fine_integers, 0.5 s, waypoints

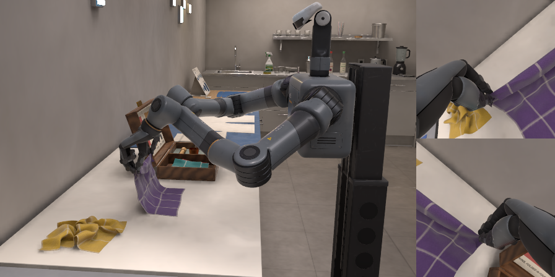R 626 -99 1000, 1 1 -100, 100 -2 1, 0, tips 16 39 124, 24 49 125, 6 48 124, -14 43 56. L 637 137 999, -1 -1 -100, -99 12 1, 0, tips 17 -38 124, 24 -52 125, 6 -48 123, -14 -43 56. Base. Camera 372 1586 1415, 2 -98 -21, -100 -3 1
62553,-9930,99988,-22391,-22007,-182,0,1597,3917,12369,2366,4923,12454,560,4814,12367,-1355,4265,5599,63688,13697,99950,20787,-23381,24,0,1677,-3824,12400,2389,-5195,12525,560,-4811,12291,-1361,-4334,5611,0,0,0

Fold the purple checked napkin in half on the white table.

66099,-10085,96659,-22411,-22012,-243,0,2045,6654,11138,2278,3362,11798,560,3796,11753,-1342,4251,5630,67267,13474,96631,20808,-23404,80,0,2048,-6574,11153,2280,-3686,11894,560,-3932,11757,-1339,-4272,5646,4,0,2
